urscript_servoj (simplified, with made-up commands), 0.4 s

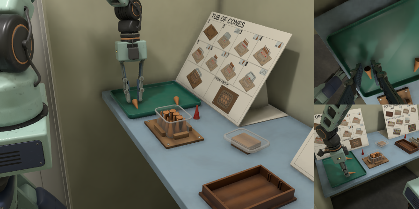R joints -65 46 -23 97 14 48 131, 373 343 31, -1 -17 -99, 100 -5 0, 26. Torso joints 345. Camera 128 -667 476, 28 86 -42, 95 -31 0
servoj([-1.1428, 0.8061, -0.4039, 1.6941, 0.2421, 0.8354, 2.2813])
rq_move(207)
set_torso([0.345])

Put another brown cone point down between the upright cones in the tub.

servoj([-1.1412, 0.8120, -0.4010, 1.6956, 0.2448, 0.8263, 2.2800])
